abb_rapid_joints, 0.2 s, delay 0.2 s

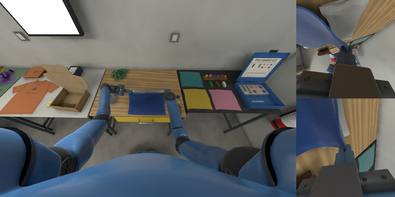R joints -8 11 89 -8 -56 -80, 660 -160 926, 71 -1 -71, 71 0 71, 4. L joints 13 32 53 55 -81 54, 668 166 933, 28 -76 -58, 87 -5 49, 3. Torso joints 748. Base. Head 0 56. Camera 102 0 1662, 56 0 -83, 0 -100 0
T_ROB_R: MoveAbsJ [-7.9,11.3,89.1,-7.6,-55.9,-79.9], vmax, fine, tool0;
T_ROB_R: g_MoveTo 3.9;
T_ROB_L: MoveAbsJ [12.9,32.2,53.4,54.7,-81.4,54.0], vmax, fine, tool0;
T_ROB_L: g_MoveTo 3.0;
Set_torso [747.8];
Set_base [0.0,0.0,0.0];
Set_head [0.0,56.0];

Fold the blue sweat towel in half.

T_ROB_R: MoveAbsJ [-7.7,11.8,85.7,-7.9,-52.1,-79.5], vmax, fine, tool0;
T_ROB_R: g_MoveTo 5.6;
T_ROB_L: MoveAbsJ [12.6,33.6,49.3,54.3,-78.9,49.5], vmax, fine, tool0;
T_ROB_L: g_MoveTo 0.0;
Set_base [0.1,0.0,0.0];
